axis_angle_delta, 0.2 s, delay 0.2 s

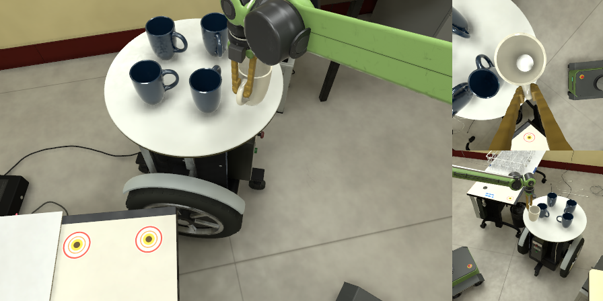R 836 -279 922, 0 0 -100, -99 -10 0, 10. Camera 546 218 1608, 29 -41 -86, -83 -55 -1

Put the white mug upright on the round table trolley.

position: 2.7 -8.2 -1.8; rotation: -0.06 -0.02 1.00 14.7; gripper: 0.0
